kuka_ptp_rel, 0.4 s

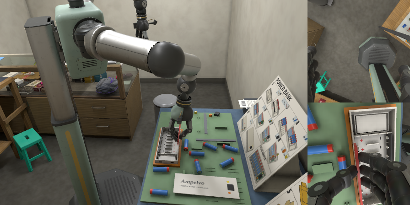R joints 96 69 -121 122 -75 -5 -10, 337 -365 86, -18 -3 -98, -86 49 14, 0, tips 0 -10 144, 23 7 146, 0 7 146, -23 8 146. L joints -27 133 30 129 -61 25 -113, 414 298 302, 0 0 -100, 0 -100 0, 126, tips 0 76 145, 23 -74 147, 0 -74 147, -23 -74 147. Torso joints 791. Base. Camera 0 -1123 735, 26 83 -50, 94 -34 -7

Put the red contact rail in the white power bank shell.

R: PTP_REL {A1 -0.19, A2 0.64, A3 -0.20, A4 0.43, A5 -0.56, A6 -0.39, A7 -0.07}
L: PTP_REL {A1 0.02, A2 0.02, A3 0.03, A4 0.05, A5 -0.01, A6 0.01, A7 0.06}
